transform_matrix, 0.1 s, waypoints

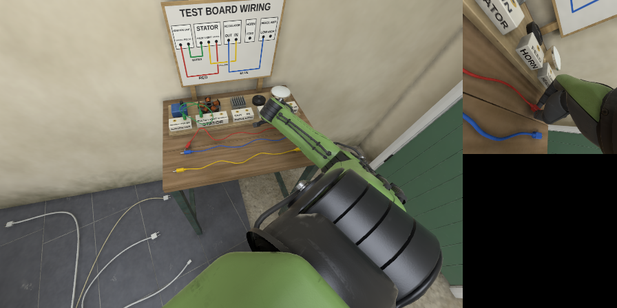R 401 -602 23, -40 -40 -82, 69 -73 3, 0, tips 15 39 124, 16 60 126, 7 45 62, -10 43 56. Base. Camera 107 -46 613, 46 -37 -81, -63 -78 0
matrix: 0.609 0.685 -0.400 0.401 0.553 -0.728 -0.405 -0.602 -0.568 0.025 -0.822 0.023; gripper: 0.000; thumb: 0.015 0.039 0.124; index: 0.016 0.060 0.126; middle: 0.007 0.045 0.062; ring: -0.010 0.043 0.056
base: 0.000 0.000 0.000

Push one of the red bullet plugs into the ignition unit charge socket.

matrix: 0.613 0.685 -0.393 0.400 0.556 -0.728 -0.402 -0.602 -0.561 0.028 -0.827 0.023; thumb: 0.017 0.054 0.119; index: 0.018 0.044 0.120; middle: 0.007 0.044 0.063
